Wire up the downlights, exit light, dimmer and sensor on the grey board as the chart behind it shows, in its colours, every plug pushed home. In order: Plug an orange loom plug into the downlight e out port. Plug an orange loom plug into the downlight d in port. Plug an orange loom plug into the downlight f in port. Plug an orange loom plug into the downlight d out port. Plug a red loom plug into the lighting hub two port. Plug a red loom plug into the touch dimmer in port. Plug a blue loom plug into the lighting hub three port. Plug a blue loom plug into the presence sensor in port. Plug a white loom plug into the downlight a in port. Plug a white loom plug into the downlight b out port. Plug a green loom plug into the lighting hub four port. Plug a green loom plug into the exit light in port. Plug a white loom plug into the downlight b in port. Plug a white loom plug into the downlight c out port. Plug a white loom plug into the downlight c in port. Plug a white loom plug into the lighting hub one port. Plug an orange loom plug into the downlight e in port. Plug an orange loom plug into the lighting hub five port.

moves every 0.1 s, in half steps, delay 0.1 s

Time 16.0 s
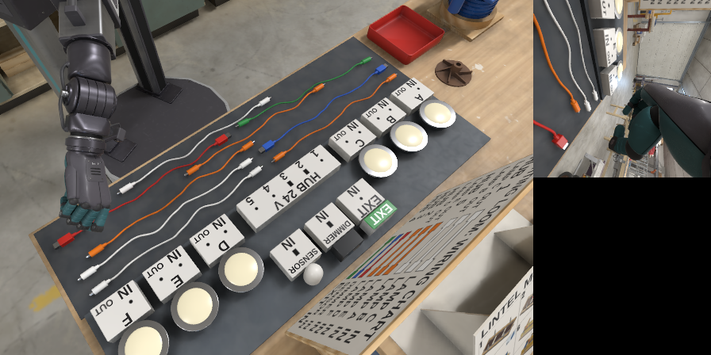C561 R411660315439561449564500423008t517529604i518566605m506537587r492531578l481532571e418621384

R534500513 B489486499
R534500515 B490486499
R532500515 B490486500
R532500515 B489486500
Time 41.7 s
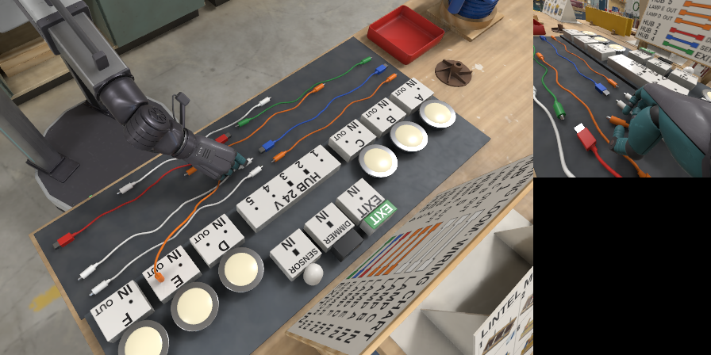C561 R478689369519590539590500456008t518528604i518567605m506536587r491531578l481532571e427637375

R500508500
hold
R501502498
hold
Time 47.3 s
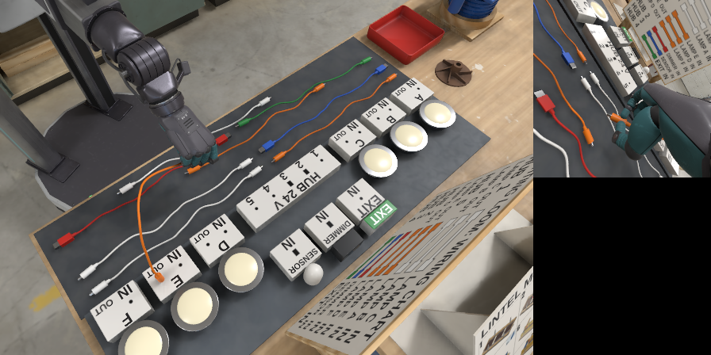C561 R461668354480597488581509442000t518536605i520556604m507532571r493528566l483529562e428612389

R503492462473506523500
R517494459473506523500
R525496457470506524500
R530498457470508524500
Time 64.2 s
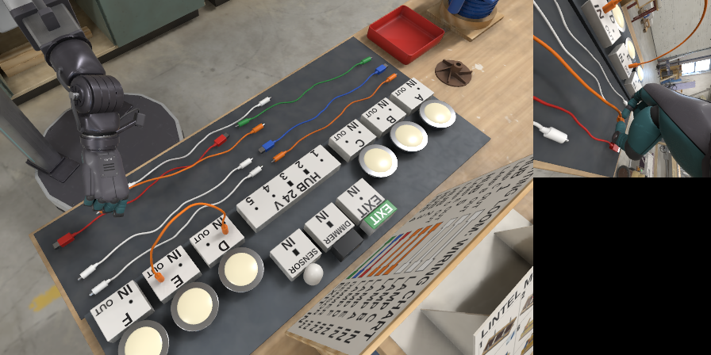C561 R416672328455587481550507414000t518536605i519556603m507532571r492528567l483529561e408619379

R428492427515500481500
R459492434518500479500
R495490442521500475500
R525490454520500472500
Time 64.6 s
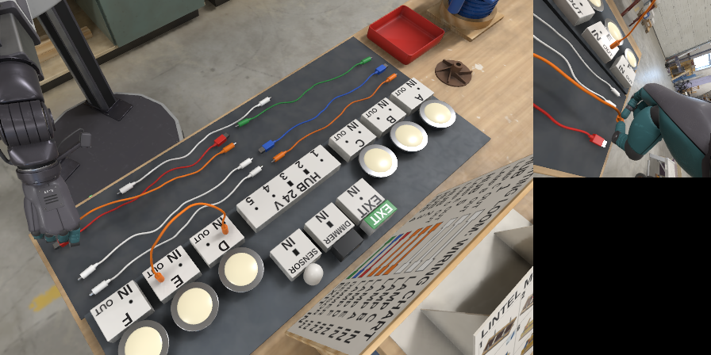C561 R403671313469595492551510415000t518536605i519556603m507532571r492528567l483529561e392615361

R539488461521500471500
R543490463523500472500
R543492463523500472500
R545492463524500470500l500500503
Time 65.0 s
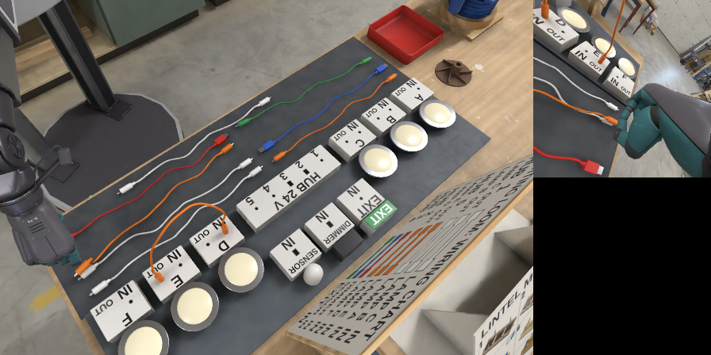C561 R410669305489599508554512417000t518541602i521549599m507532571r492528567l483529561e389612345

R544492464521500471500
R528496478515500481500
hold
hold
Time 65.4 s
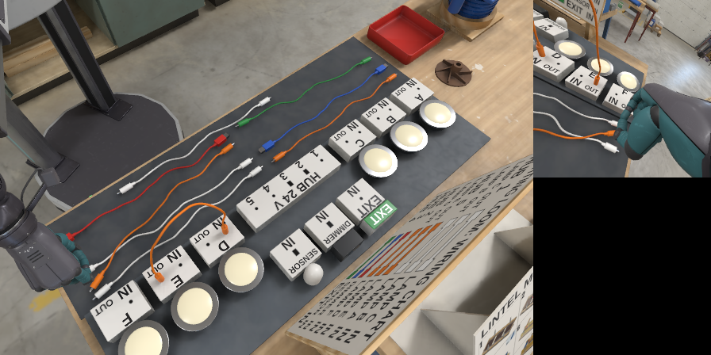C561 R418667298507597522556514419000t518541602i521549599m507532571r492528566l482529563e389612331

R515494517495498504500t500508496i501495497m500501508r499501505l501502505
R529488536491498511500t499496502i498510505m500504516r499503512
R543482556485498516500t500493503i498513505
R555478571481496519500t499490501i497515505l501501502
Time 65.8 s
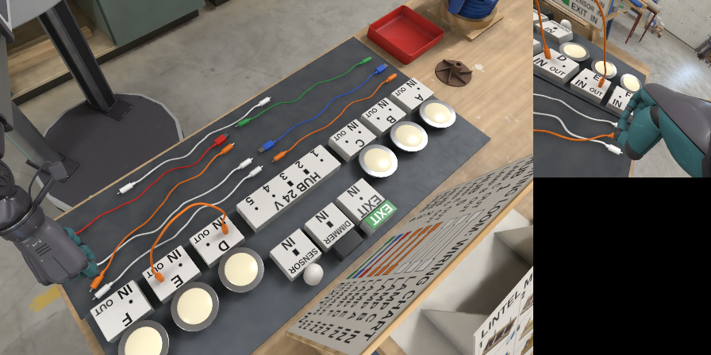C561 R421666302504598519557514419000t517540603i520551600m507533579r492529571l481530567e392610336

R561482579479494522500t500490502i498511503l501501502
R565488584477494525500t500493501r500501501l500501502
R563494583477496525500t501497499i500503500
R562500580475494524500t500499499l500501501
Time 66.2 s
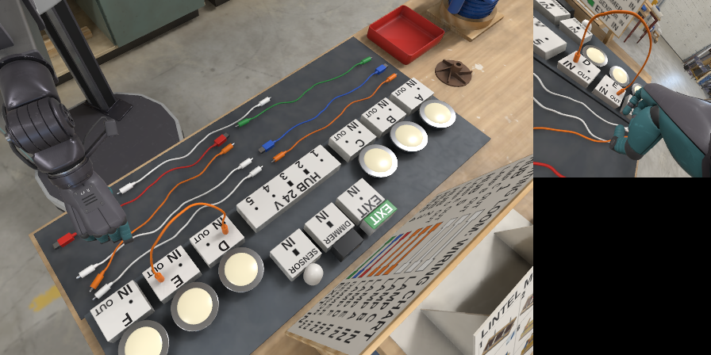C561 R433662317488599503558510419008t517529605i518567605m507536587r491531578l482531569e408607357

R561504579477494525500t500500499l500501501
R561506579477494525500
R559506578477494525500
R561506579477494525500
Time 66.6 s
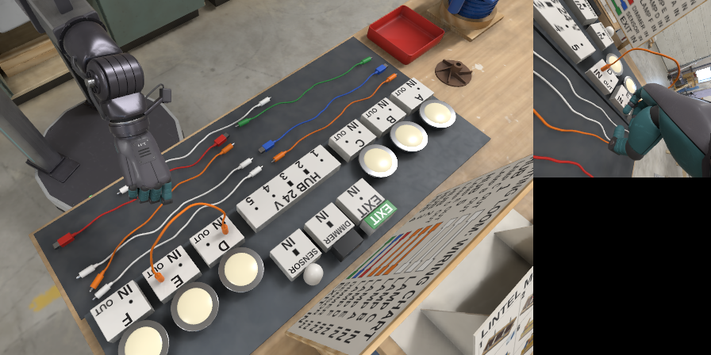C561 R445662334470594485559506420009t518528604i518568605m507536587r492532578l482532570e424609380

R560506577477496525500
R559506578477496525500
R560508581477494525500
R561508579477494525500
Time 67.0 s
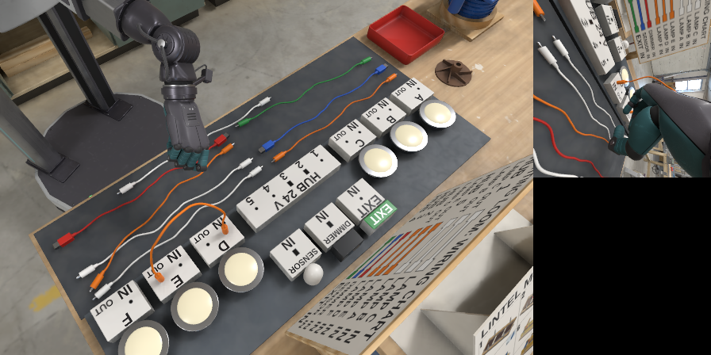C561 R457663351453582467561503421009t518528604i518568605m507536587r492532578l482532570e441614401

R559514578479496522500
R559520578483496520500
R553524570489496514500
R544524557494498510500t500501500
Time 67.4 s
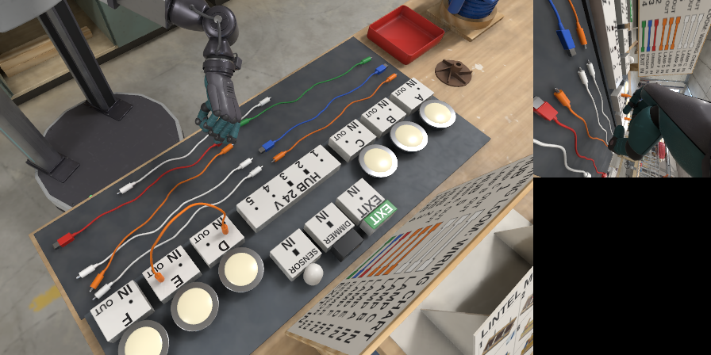C561 R470665368443567452564500423009t518528604i518568605m507536587r492532578l482532570e456623420

R531520541497500505500
R520514527498500503500
R513508513
R505504503
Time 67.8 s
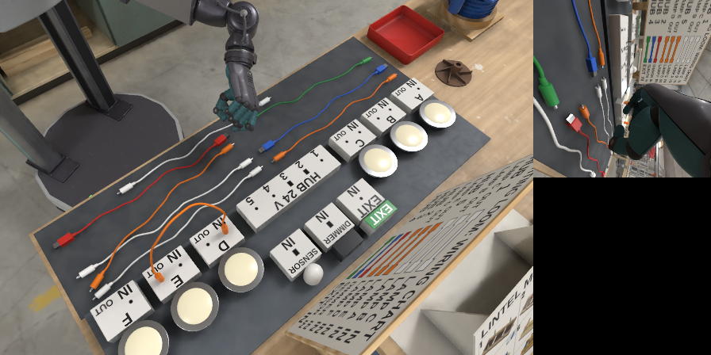C561 R477669378440561449565500424008t518529604i518568605m507536587r492532578l482532570e464628429

hold
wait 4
R499500497
hold
hold
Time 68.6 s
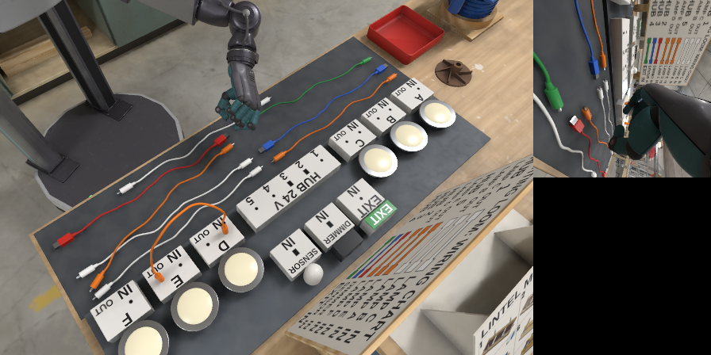C561 R478669378440561449565500424008t518529604i518568605m507536587r492532578l482532570e465628430

hold
R499516494500498500500
R497534493
R497550493500496500500
R498558492501494498500
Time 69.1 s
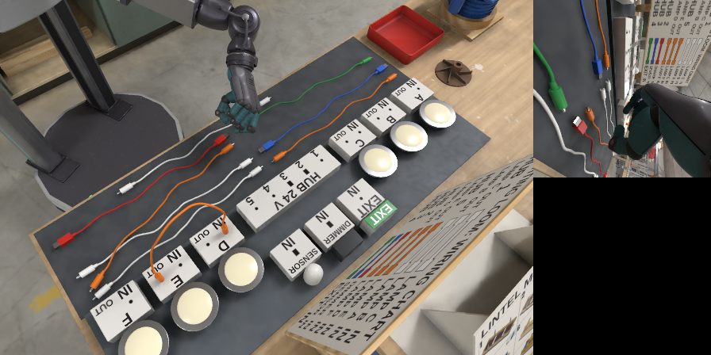C561 R477672378440561448565500424008t518529604i518568605m507536587r492532578l482532570e465631429

R495558492
R495552492500496500500
R497542493
R496530495
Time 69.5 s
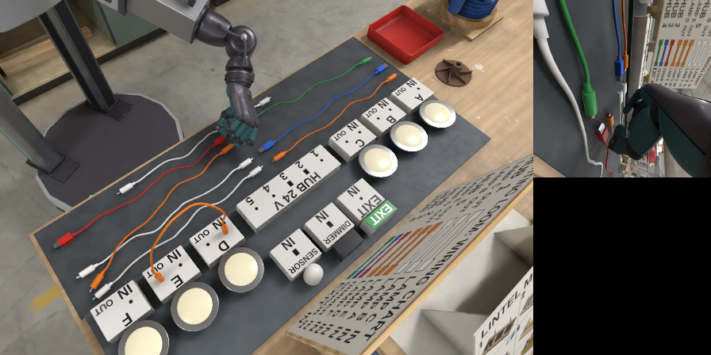C561 R477684376442561446568500426008t518529604i518568605m507536587r492532578l482532570e463642428

R498520496
R498514496
R498512496t505498502
Rt507497503
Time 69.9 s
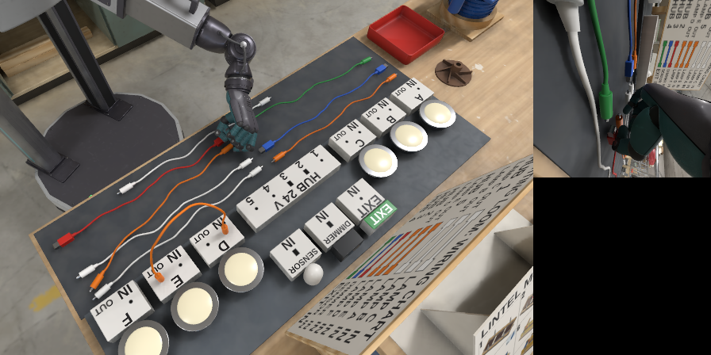C561 R476688376442561446568500427007t513530601i518568605m507536587r492532578l482532570e463645428

hold
Rt509497504
Rt510496504
R499506497t511496505
R499504497t512496505
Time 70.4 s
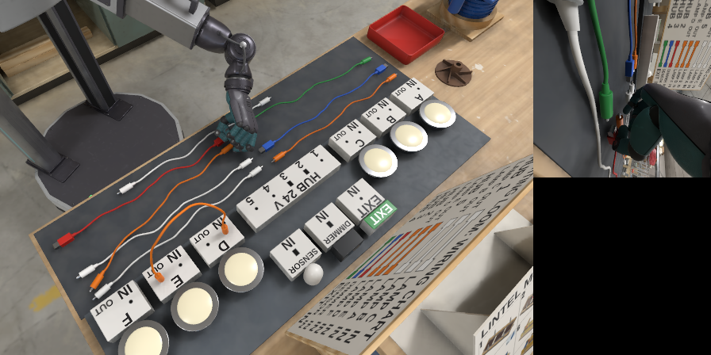C561 R476688376442562447568501427007t513530601i518568605m507536587r492532578l482532570e463644428

Rt512496505
Rt512495505
R499510497
Rt512495505
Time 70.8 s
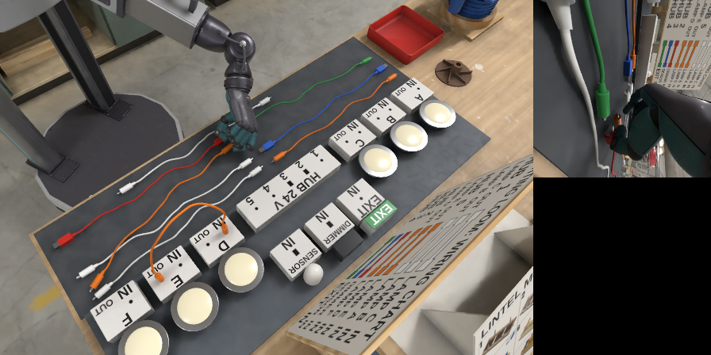C561 R476687376442562447568501427008t516529603i518568605m507536587r492532578l482532570e463644427

hold
R498510499
R498506499t513495504
R499504497498500499500t513495504
hold
R498508499
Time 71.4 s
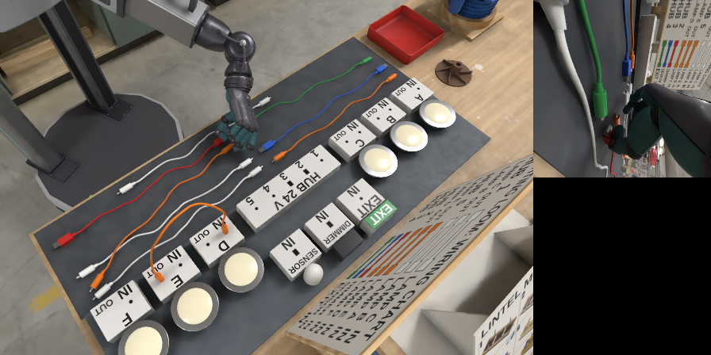C561 R476686375442562447568501427009t518528605i518568605m507536587r492532578l482532570e463643427

hold
Rt510496502
Rt509496502
hold
R498506499t508496502
R498504499
Rt507496501
R500506500t506497501
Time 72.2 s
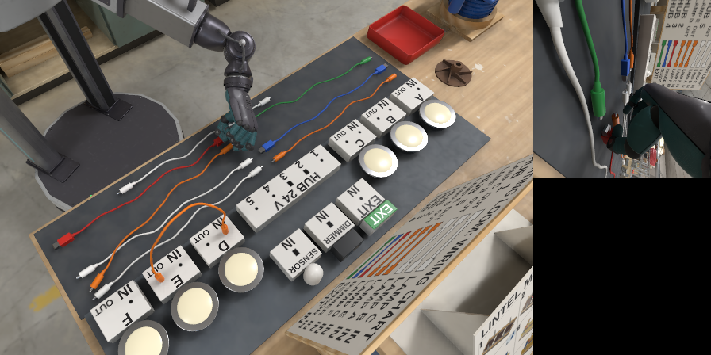C561 R476686375442562447568500427009t520528605i518568605m507536587r492532578l482532570e462643427

Rt505497501
Rt504497501
hold
R500498500t503498501
R502484501t503498502
R507466504t501498501
R512452510t497501499
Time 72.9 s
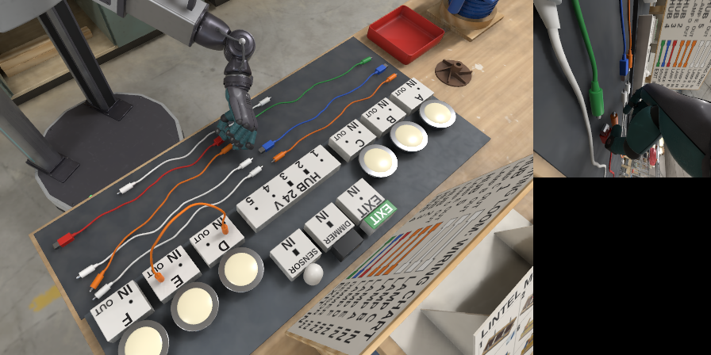C561 R476685376442562446568500427011t523526605i518568605m507536587r492532578l482532570e462642428

R516446512t495502498
R516450512t496503499
R511460509
R508472505t499501500
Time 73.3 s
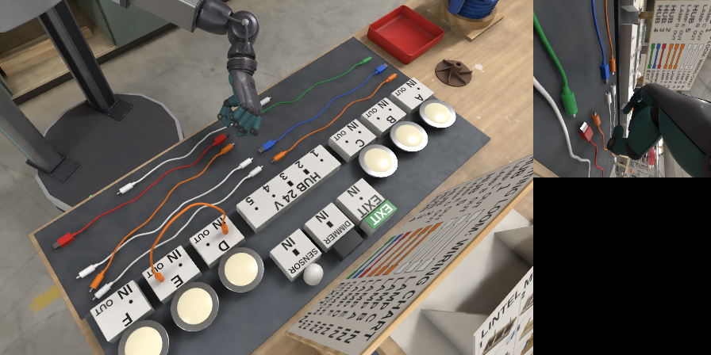C561 R479674378443562446568500427009t518528604i518568605m507536587r492532578l482532570e464633430

R505482503
hold
hold
hold
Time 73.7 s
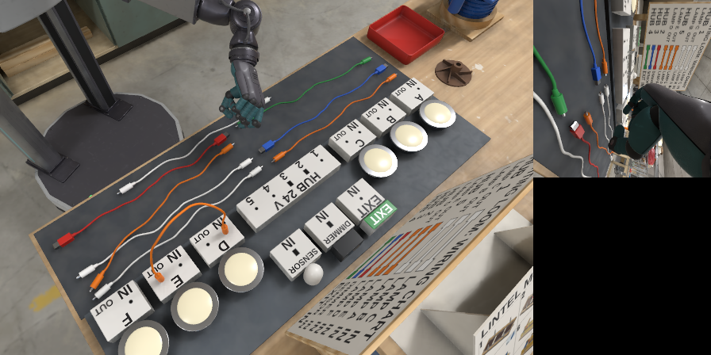C561 R480670380442562446568500427008t518529604i518568605m507536587r492532578l482532570e465629431

R491488511500502500500t499495500i499505500
R478474524500504500500t499492501i499508500
R477472525500504500500t499490502i499511500
R481478519502504501500t498489504i498511504
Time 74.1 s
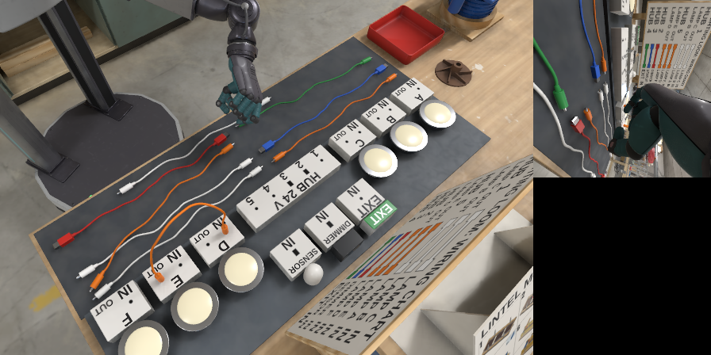C561 R478667382442562447567500426015t517524604i517572605m507536587r492532578l482532570e463627434

R489488510t498489508i498510509
Rt499488512i499510513
R500500500t501491512i500505512
Rt500495507i500501507
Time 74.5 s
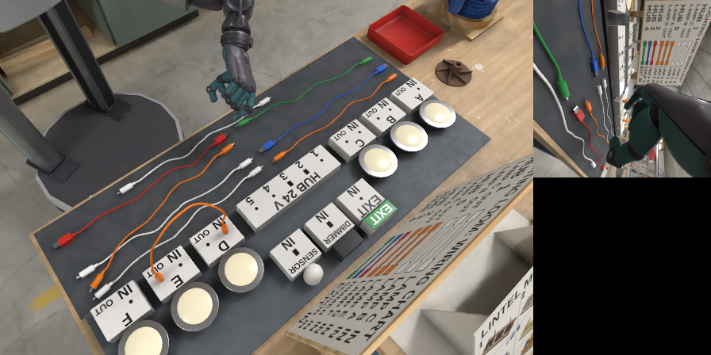C561 R475664385441562448566500425036t515510614i515586614m507536587r492532578l482532570e461624436

Ri500501503
hold
R499502497
R499514494t500499500
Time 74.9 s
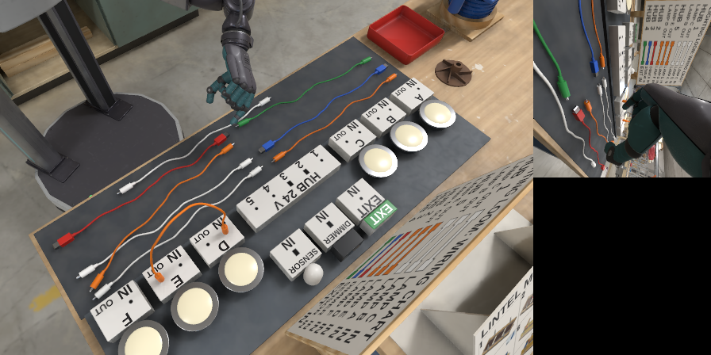C561 R475664386441562448566500425042t515506621i515590622m507536587r492532578l482532570e461624436

R498530492
R497538491
R497538491
R497540491
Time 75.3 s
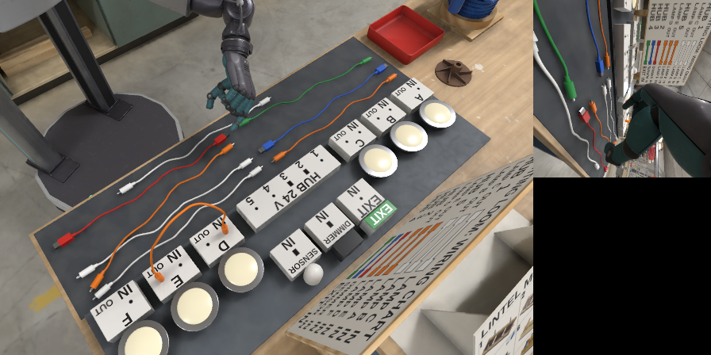C561 R475669384441561448566500425043t515505621i515590622m507536587r492532578l482532570e461628435

R497540491
R495540490
R497540491
R498540492498500499500
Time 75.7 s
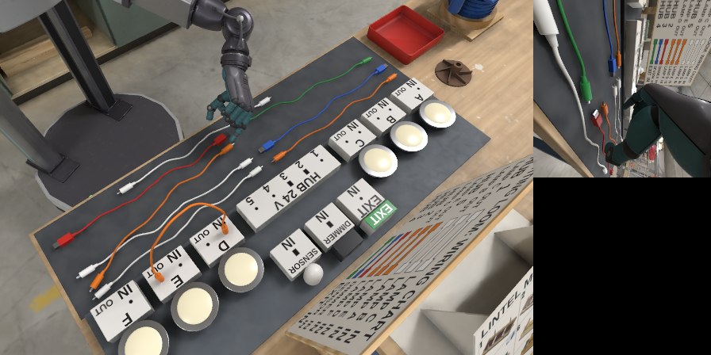C561 R474678383440561448566501425043t515505621i515590622m507536587r492532578l482532570e461635434

R498540496
R491530506
R484520518
R482504521
